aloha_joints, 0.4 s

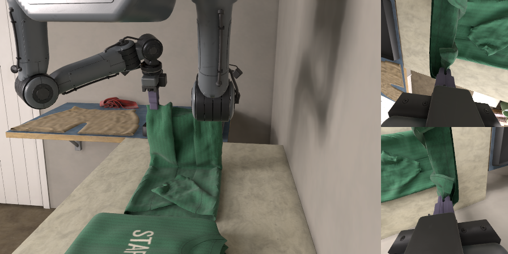R joints 10 -4 -24 99 -12 -94 -74, 492 -33 260, 26 10 -96, 90 32 28, 4. L joints -1 10 -23 117 -15 -101 -32, 419 147 259, 26 11 -96, -91 -32 -28, 4. Torso joints 653. Base. Camera -651 -567 546, 85 45 -27, 47 -88 0
[-0.015, 0.179, -0.401, 2.036, -0.254, -1.760, -0.564, 0.04, 0.170, -0.072, -0.412, 1.732, -0.202, -1.635, -1.298, 0.04, 0.653, 0.000, 0.000, 0.000]

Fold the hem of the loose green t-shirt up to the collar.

[-0.044, 0.331, -0.588, 2.096, -0.252, -1.702, -0.341, 0.00, 0.020, 0.009, -0.423, 1.871, -0.212, -1.561, -1.277, 0.02, 0.653, 0.000, 0.000, 0.000]
